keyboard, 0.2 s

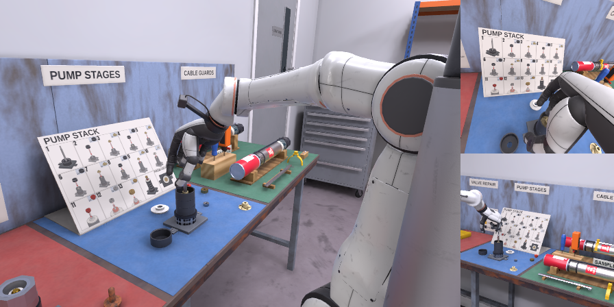R -147 301 746, -34 93 -15, -43 -1 90, 43, tips 19 22 173, 21 110 173, 9 62 105, -14 57 94, -30 55 85. Camera 1281, 1 30 96, 100 -3 0

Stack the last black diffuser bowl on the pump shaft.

> a8 f13 s22 e6 x1
